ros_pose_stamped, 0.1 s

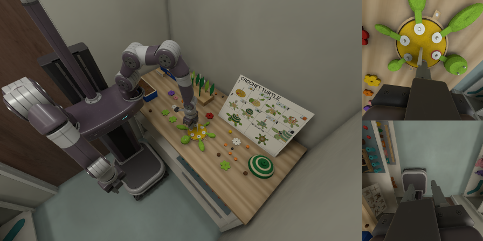R 413 -126 123, 1 0 -100, 18 -98 0, 44. L 343 372 39, 1 1 -100, 25 -97 -1, 0. Base. Camera 778 -30 876, -49 37 -79, 65 76 -4
right_pose: {position: {x: 0.4130, y: -0.1259, z: 0.1227}, orientation: {x: -0.996, y: -0.089, z: -0.006, w: 0.001}}
right_gripper: {position: 0.0436}
left_pose: {position: {x: 0.3430, y: 0.3719, z: 0.0394}, orientation: {x: -0.992, y: -0.128, z: -0.004, w: 0.005}}
left_gripper: {position: 0.0000}
base: {forward: 0.0000, left: 0.0000, turn_left: 0.000}

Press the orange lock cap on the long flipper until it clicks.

right_pose: {position: {x: 0.4137, y: -0.1254, z: 0.1227}, orientation: {x: -0.996, y: -0.089, z: -0.005, w: 0.001}}
left_pose: {position: {x: 0.3423, y: 0.3710, z: 0.0273}, orientation: {x: -0.992, y: -0.128, z: -0.002, w: 0.003}}
base: {forward: 0.0001, left: 0.0001, turn_left: -0.001}
